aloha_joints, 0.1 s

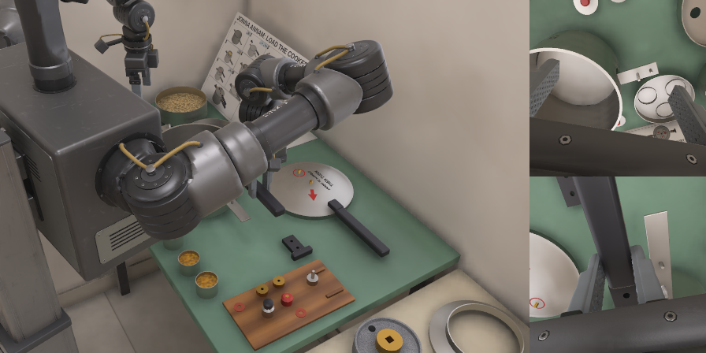R joints 107 13 -112 121 -67 4 116, 423 -105 162, 1 0 -100, -98 20 -1, 27. L joints 130 43 -121 139 -67 17 138, 381 281 262, 0 0 -100, 69 72 0, 110. Torso joints 746. Base. Camera -277 -809 988, 56 55 -62, 72 -69 3
[2.272, 0.744, -2.111, 2.421, -1.175, 0.304, 2.410, 1.00, 1.860, 0.236, -1.955, 2.109, -1.166, 0.078, 2.033, 0.24, 0.746, 0.000, 0.000, 0.000]

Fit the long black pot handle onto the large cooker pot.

[2.272, 0.744, -2.111, 2.422, -1.175, 0.304, 2.410, 1.00, 1.857, 0.221, -1.932, 2.202, -1.166, 0.043, 2.138, 0.00, 0.746, 0.000, 0.000, 0.000]
